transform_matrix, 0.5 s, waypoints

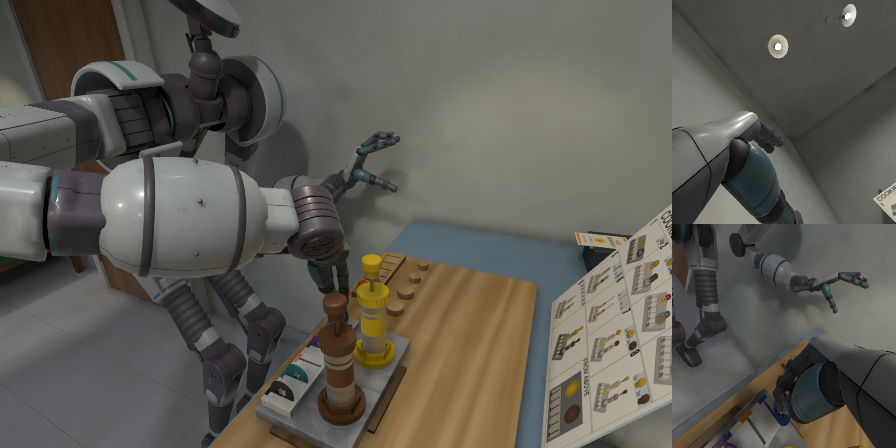R 552 -161 109, 10 7 -99, -35 94 3, 0, tips 22 55 152, 33 66 153, 8 66 154. L 477 313 249, 100 -1 -2, -2 9 -100, 119, tips 21 14 152, 30 -130 154, 6 -130 154. Base. Camera 876 -690 543, -47 79 -40, 87 49 -5
right matrix: -0.933 -0.346 0.101 0.552 -0.341 0.938 0.069 -0.161 -0.119 0.029 -0.992 0.109; gripper: 0.000; thumb: 0.022 0.055 0.152; index: 0.033 0.066 0.153; middle: 0.008 0.066 0.154
left matrix: -0.009 -0.016 1.000 0.477 -0.996 0.087 -0.007 0.313 -0.087 -0.996 -0.017 0.249; gripper: 0.119; thumb: 0.021 0.014 0.152; index: 0.030 -0.130 0.154; middle: 0.006 -0.130 0.154
base: 0.000 0.000 0.000

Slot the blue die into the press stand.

right matrix: -0.752 -0.628 0.198 0.548 -0.625 0.776 0.085 -0.165 -0.207 -0.060 -0.976 0.107; thumb: 0.020 0.073 0.144; index: 0.032 0.058 0.150; middle: 0.008 0.056 0.149
left matrix: -0.009 -0.016 1.000 0.477 -0.996 0.087 -0.007 0.313 -0.087 -0.996 -0.016 0.249; thumb: 0.021 0.013 0.152
